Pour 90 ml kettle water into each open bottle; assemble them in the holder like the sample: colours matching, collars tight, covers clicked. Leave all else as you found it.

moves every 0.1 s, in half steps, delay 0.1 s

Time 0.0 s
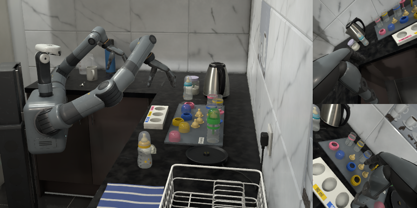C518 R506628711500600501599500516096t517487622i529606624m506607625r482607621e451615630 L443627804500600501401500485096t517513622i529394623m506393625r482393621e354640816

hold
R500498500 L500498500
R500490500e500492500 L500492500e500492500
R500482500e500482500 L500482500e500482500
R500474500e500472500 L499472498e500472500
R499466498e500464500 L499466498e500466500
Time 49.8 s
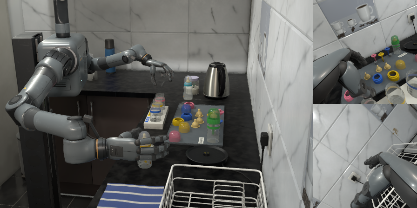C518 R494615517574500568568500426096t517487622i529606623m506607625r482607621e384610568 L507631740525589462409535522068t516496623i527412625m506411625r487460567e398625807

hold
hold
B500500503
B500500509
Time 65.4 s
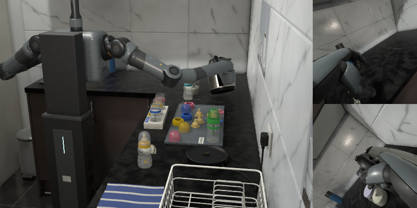C518 R577628805425499566566503575000t539563606i524546614m506529597r488533566e517619715 L386631862543589513452534420068t516496623i527412625m506411625r487460567e289625779

R489454509502494492500
R484428519505488492500
R480410524504484491500
R475398529504482488500e521458520
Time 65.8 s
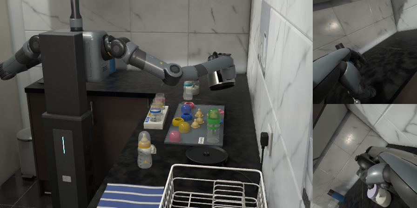C518 R575618807421499561561503579000t539563605i524546614m506529597r488533566e520614717 L386631862543589513451534420068t516496623i527412625m506411625r487460567e289625779

R474404530503482489500
R469410533502482492500
R460418538503480493500
R449430543505478492500
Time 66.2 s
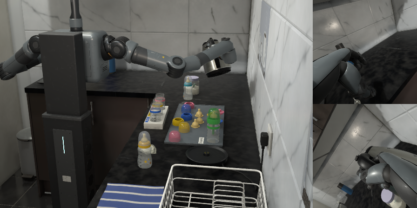C518 R569599815413501550550503587000t539563605i524546614m506529597r488533567e524606723 L386631862543589513452534420068t516496623i527412625m506411625r487460567e289625779

R438440549504478491500
R430454554502478492500
R425466554503478493500e502492534
R424474556503478493500e499496538
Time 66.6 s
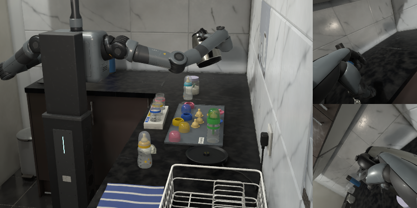C518 R556589826406503534534504594000t540563605i524546614m506529597r488533566e525603731 L385631862543589513452534420068t516496623i527412625m506411625r487460567e289625779

R424474556503480493500e499500540
R422476557503480493500e497502546
R422476557505478492500e494498552
R424476556506478494500e491498555
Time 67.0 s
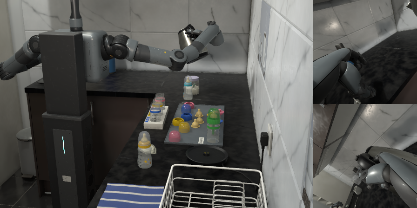C518 R540586838402504518518505598000t540563605i524546614m506529597r488533566e524603741 L385631862543589513452534420068t516496623i527412625m506411625r487460567e289625778

R424476556506480494500e490496557
R423476554506480494500e488496561
R423474554506480494500e485492565
R421474555504478495500e481486570
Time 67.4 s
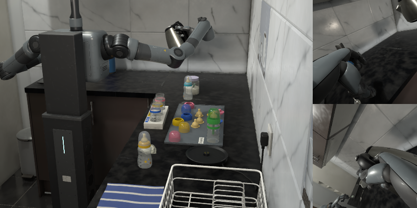C518 R524582850400505502502506600000t540563605i524546614m506529597r488533566e522602754 L385631862543589513452534420068t516496623i527412625m506411625r487460567e289625778

R422474557504478495500
R422474557506478494500
R427474553506480494500
R442478540507486496500
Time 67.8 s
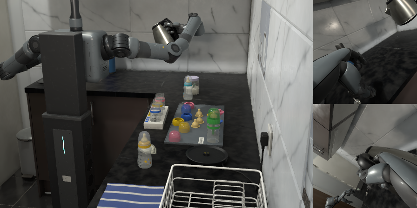C518 R508579862401506485485508599000t540563605i524546614m506529597r488533566e516597771 L385631863543589512452534420068t516496623i527412625m506411625r487460567e289625778

R461482524507490496500
R479488508
R493488497
hold
